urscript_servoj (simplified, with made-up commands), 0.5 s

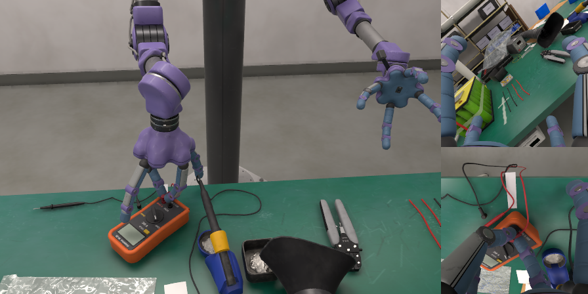R joints 28 4 78 41 -123 6, 663 -322 64, 11 -10 -99, 82 56 3, 0, tips 0 -9 179, 115 0 177, 0 11 179, -116 0 177. L joints -14 31 98 132 -27 7, 626 316 156, 89 -46 -7, -45 -88 13, 195, tips 0 110 179, 110 0 179, 0 -110 179, -110 0 179. Camera 1329 -363 723, -76 20 -62, 25 97 0
right: servoj([0.4851, 0.0775, 1.3566, 0.7224, -2.1518, 0.1113])
right: rq_move(254)
right: set_thumb([0.000, -0.009, 0.179])
right: set_index([0.115, 0.000, 0.177])
right: set_middle([0.000, 0.011, 0.179])
right: set_ring([-0.116, 0.000, 0.177])
left: servoj([-0.2363, 0.5420, 1.7126, 2.3066, -0.4694, 0.1229])
left: rq_move(0)
left: set_thumb([0.000, 0.110, 0.179])
left: set_index([0.110, 0.000, 0.179])
left: set_middle([0.000, -0.110, 0.179])
left: set_ring([-0.110, 0.000, 0.179])

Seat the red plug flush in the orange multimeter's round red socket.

right: servoj([0.4826, 0.0774, 1.3544, 0.7182, -2.1443, 0.1069])
right: rq_move(255)
right: set_thumb([-0.001, 0.013, 0.164])
right: set_middle([0.001, -0.023, 0.153])
right: set_ring([-0.115, 0.000, 0.177])
left: servoj([-0.2360, 0.5417, 1.7124, 2.3056, -0.4696, 0.1237])
